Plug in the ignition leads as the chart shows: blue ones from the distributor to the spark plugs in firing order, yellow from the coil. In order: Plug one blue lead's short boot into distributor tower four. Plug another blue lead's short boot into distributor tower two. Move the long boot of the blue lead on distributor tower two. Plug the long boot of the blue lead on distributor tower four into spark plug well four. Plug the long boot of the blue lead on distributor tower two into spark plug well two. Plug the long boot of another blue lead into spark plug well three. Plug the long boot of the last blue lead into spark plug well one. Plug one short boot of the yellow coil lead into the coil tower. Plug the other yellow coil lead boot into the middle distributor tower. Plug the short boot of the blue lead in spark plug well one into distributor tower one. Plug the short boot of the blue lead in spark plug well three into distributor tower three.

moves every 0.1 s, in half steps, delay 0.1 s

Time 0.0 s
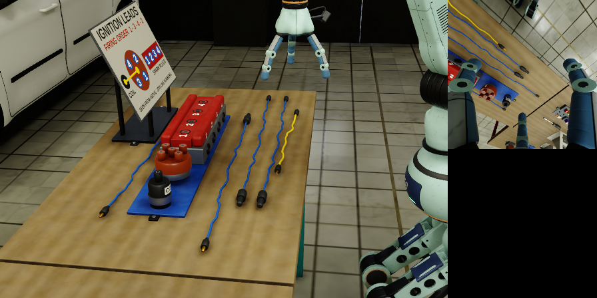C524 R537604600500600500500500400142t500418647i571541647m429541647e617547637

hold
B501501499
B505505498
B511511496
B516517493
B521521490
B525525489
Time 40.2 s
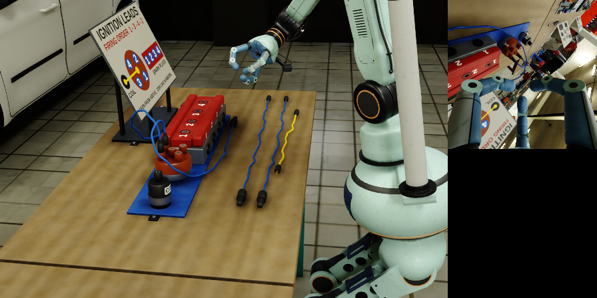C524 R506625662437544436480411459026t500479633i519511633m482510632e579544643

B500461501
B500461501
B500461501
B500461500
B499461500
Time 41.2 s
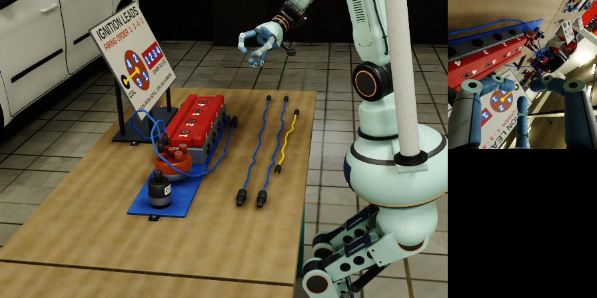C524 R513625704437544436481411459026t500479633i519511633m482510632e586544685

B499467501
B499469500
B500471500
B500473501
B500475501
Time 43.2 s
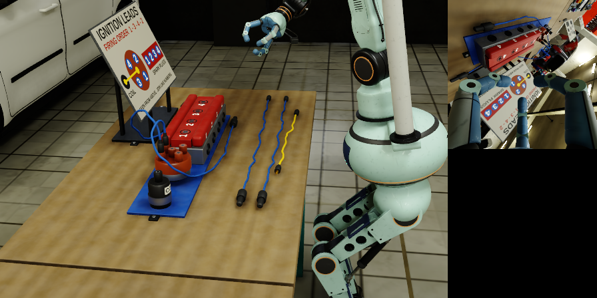C524 R518625737438544435481411458054t500465643i531518643m470517643e592544719

hold
Rm490506497
hold
hold
R499506497512510487500t500512500i491495499m510494500
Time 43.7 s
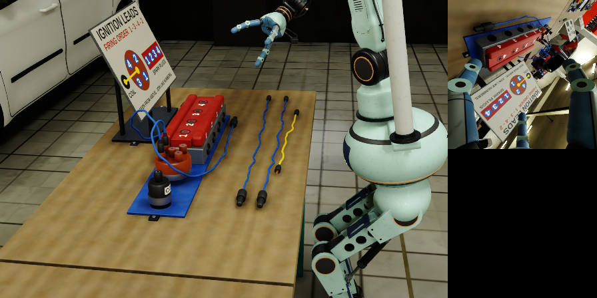C524 R518625737438544435481411458142t500419647i570540647m430541647e592544719

R497514492521522474500t500513500
R496516488524528471500t500512500i492495499m510494500
R496514490523528470500t500507499i491495499m509495499
R497514492522528468500t500505500i490494500m509495500
R497512492520530467500t500505500i490494500m510495500
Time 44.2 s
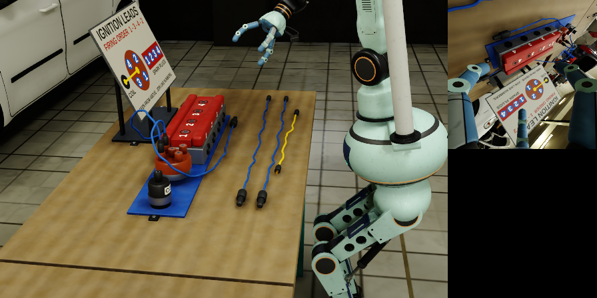C524 R517629736439566456455425451119t500433647i559534647m442534647e601541706

R495512491517530468500t500506500i489494500m510494500
R494512493514530469500t500507500i490494500m510494500
R494512493513532468500t500508500i490494500m510494500
R494512493511534468500t500508500i490494500m510494500
R494512493508536469500t500508500i490494500m510494500
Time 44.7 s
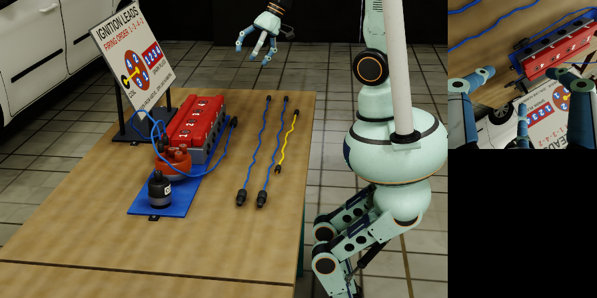C524 R516633735453587483423451459090t500442647i544525647m456525647e611541702

R494514493507536471500t500508500i490494500m510494500
R494516493505538472500t500508500i490494500m511494500
R493516495502540473500t500511500i490494500m510494500
R493516495499540476500t500512500i495498500m505497500
R493516495498542478500t500512500i496498500m504498500
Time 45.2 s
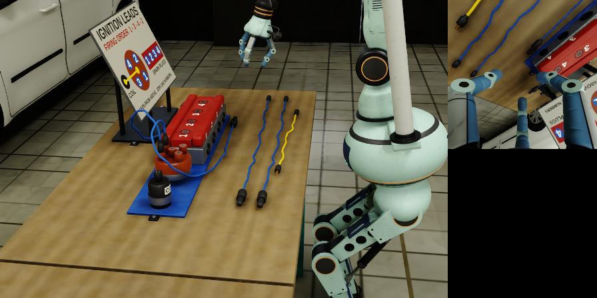C524 R515637734476597501404477487059t500455647i529517647m471517647e605541708

R496516494497544481500t500512500
R496516494495544485500t500507498i489493496m511494496
R496516494494544487500t500504500i499499500m501499500
R495516496496544490500t500502500
R495518496497546492500t500501501
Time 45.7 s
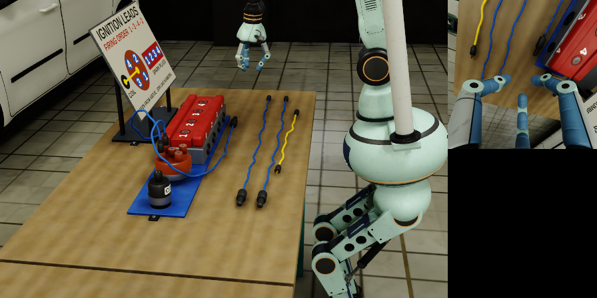C524 R514642732494600503404493528036t500470646i521512645m480512645e595542711

R495518496496546494500
R496518494497546497500
R496516494496546499500m499501500
R496518494496546499500
R495518496499546497500
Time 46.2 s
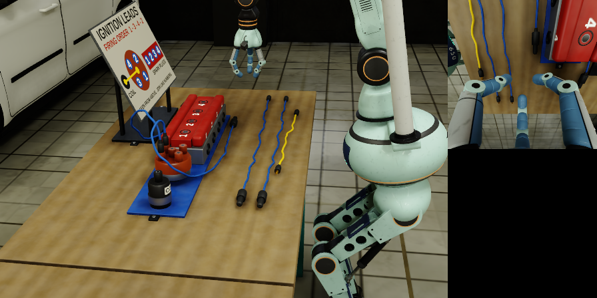C524 R513647731500600501428499569041t500471647i525514647m475514647e588544713

R495518496497546497500
R497518497494546498500
R497518497493546497500
R497518497491546496500
R496518499489544496500
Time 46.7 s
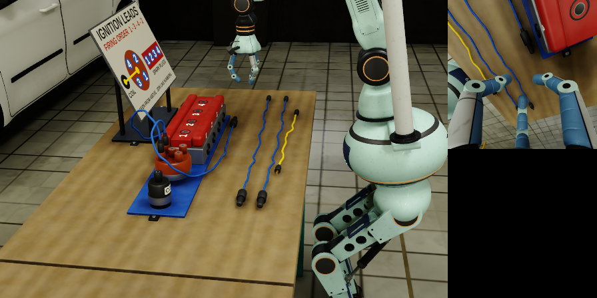C524 R512652730502600497460504592042t500471647i525514647m475515647e584545714

R496516499486542497500
R497518497482542497500
R496518499479542498500
R496518499476540501500
R498518499474538505500
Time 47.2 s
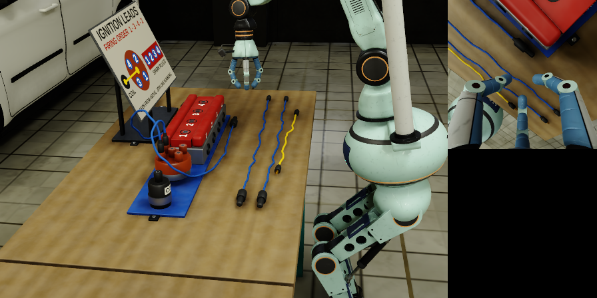C524 R511657728501598481501519598042t500471647i525514647m475515647e579547717

R500518500472536506500
R500518500471534508500
R501520498470532510500
R501520498470532512500
R500520500468532515500
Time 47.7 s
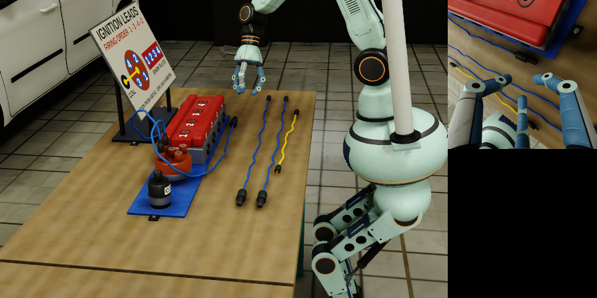C524 R510662727485589457531545584042t500471647i525514647m475515647e577549721

R500522500469530518500
R500524500470530520500
R500526500473528519500
R502534501482518512500
R500538500493506506500
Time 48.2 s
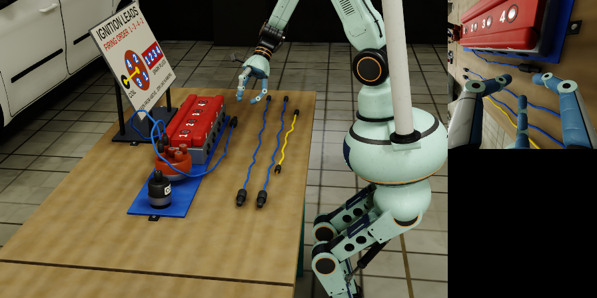C524 R509667727458570443542571556042t500471647i525514647m475515647e573552729

R500528500
hold
hold
hold
hold
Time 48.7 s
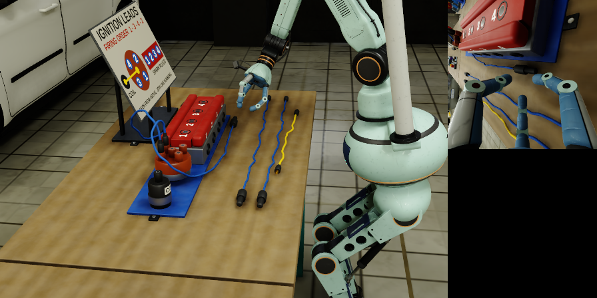C524 R509673727454567442541574553042t500471647i525514647m475515647e569555733

R489502485
R476508469
R469516460500502500500
R468522457
R475530466
